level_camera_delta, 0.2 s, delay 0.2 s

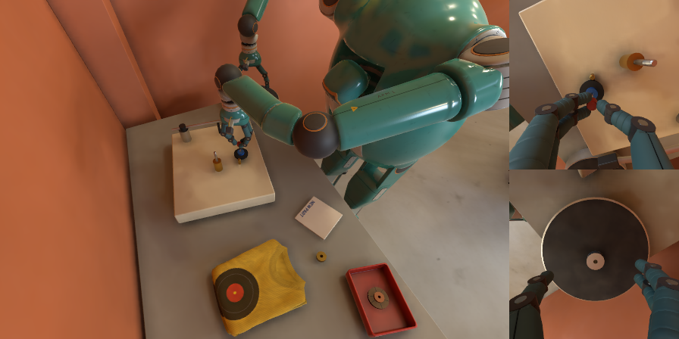R -43 603 965, 0 100 1, -99 0 17, 118, tips 0 -68 146, 12 67 147, -12 67 147. L -85 585 593, 0 100 1, -98 0 18, 6, tips 0 12 145, 12 -11 146, -12 -12 146. Base. Camera 1447, -4 78 63, 100 5 0

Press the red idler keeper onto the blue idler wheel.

R500500500500500500508t500499499i500503500m500502499 L500503500500500500494t500495498i500503499m500506497 B500500500
